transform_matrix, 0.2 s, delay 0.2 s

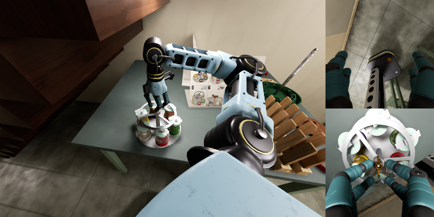R 365 -299 171, -1 1 -100, -100 9 1, 20, tips 19 -19 131, 19 18 131, -19 18 131, -19 -19 131. L 203 498 132, 0 0 -100, 87 -50 0, 112, tips 19 66 131, 19 -66 131, -19 -66 131, -19 66 131. Base. Head -47 46. Camera 106 -58 515, 47 -51 -72, -73 -68 0
right matrix: -0.092 -0.996 -0.006 0.365 -0.996 0.092 0.009 -0.299 -0.008 0.007 -1.000 0.171; gripper: 0.020; thumb: 0.019 -0.019 0.131; index: 0.019 0.018 0.131; middle: -0.019 0.018 0.131; ring: -0.019 -0.019 0.131
left matrix: 0.498 0.867 -0.003 0.203 0.867 -0.498 0.000 0.498 -0.002 -0.002 -1.000 0.132; gripper: 0.112; thumb: 0.019 0.066 0.131; index: 0.019 -0.066 0.131; middle: -0.019 -0.066 0.131; ring: -0.019 0.066 0.131
base: 0.000 0.000 0.000
head: -0.820 0.804

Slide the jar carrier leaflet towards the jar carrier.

right matrix: -0.371 -0.929 0.012 0.403 -0.885 0.357 0.299 -0.349 -0.282 0.100 -0.954 0.243; gripper: 0.029; thumb: 0.019 -0.023 0.131; index: 0.019 0.023 0.131; middle: -0.019 0.023 0.131; ring: -0.019 -0.023 0.131
left matrix: 0.498 0.867 -0.004 0.202 0.867 -0.498 0.001 0.498 -0.001 -0.004 -1.000 0.132
head: -0.818 0.803
